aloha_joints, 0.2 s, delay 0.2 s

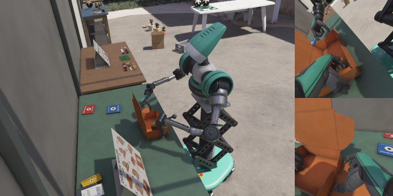R joints 3 49 -13 115 66 -44 28, 456 -165 57, -4 64 -77, 100 7 1, 49, tips 15 3 125, 15 91 126, 6 44 73, -10 41 64, -22 39 58. L joints 33 40 -42 108 70 -74 -43, 407 93 19, -2 7 -100, -8 99 7, 47, tips 15 -16 125, 21 -77 125, 4 -78 125, -13 -78 121, -28 -80 109. Torso joints 253. Base. Camera 721 1332 1122, -16 -83 -53, -97 24 -8
[0.575, 0.705, -0.734, 1.878, 1.229, -1.299, -0.751, 0.49, 0.015, -0.016, 0.125, 0.021, -0.077, 0.125, 0.004, -0.078, 0.125, -0.013, -0.078, 0.121, -0.028, -0.080, 0.109, 0.047, 0.854, -0.219, 2.008, 1.156, -0.774, 0.491, 0.51, 0.015, 0.003, 0.125, 0.015, 0.091, 0.126, 0.006, 0.044, 0.073, -0.010, 0.041, 0.064, -0.022, 0.039, 0.058, 0.253, 0.000, 0.000, 0.000]

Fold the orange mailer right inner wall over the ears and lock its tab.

[0.578, 0.696, -0.755, 1.848, 1.210, -1.313, -0.749, 0.54, 0.015, -0.016, 0.125, 0.021, -0.082, 0.125, 0.004, -0.084, 0.129, -0.013, -0.078, 0.121, -0.028, -0.080, 0.109, 0.051, 0.859, -0.216, 2.002, 1.170, -0.779, 0.484, 0.53, 0.015, 0.002, 0.125, 0.015, 0.092, 0.126, 0.006, 0.044, 0.075, -0.010, 0.041, 0.066, -0.021, 0.039, 0.060, 0.252, 0.000, 0.000, 0.000]
